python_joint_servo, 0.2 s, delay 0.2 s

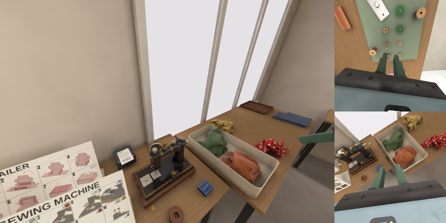R joints 132 96 -89 128 -86 77 22, 376 -409 1249, 66 17 -73, 24 -97 -1, 30. L joints 106 139 -105 92 -96 80 -119, -29 730 953, 0 0 -100, -96 -29 0, 18. Torso joints 509. Base. Camera 115 1 1465, 89 2 -45, 2 -100 0
right.servo_j([2.303, 1.669, -1.555, 2.241, -1.502, 1.349, 0.376])
right.gripper.move(0.030)
left.servo_j([1.858, 2.425, -1.825, 1.605, -1.671, 1.400, -2.076])
left.gripper.move(0.018)
torso.move(0.509)
base.move(0.000, 0.000, 0.000)

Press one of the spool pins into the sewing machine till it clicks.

right.servo_j([2.300, 1.669, -1.558, 2.239, -1.504, 1.347, 0.374])
left.servo_j([1.988, 2.307, -1.982, 1.243, -1.667, 1.306, -1.981])
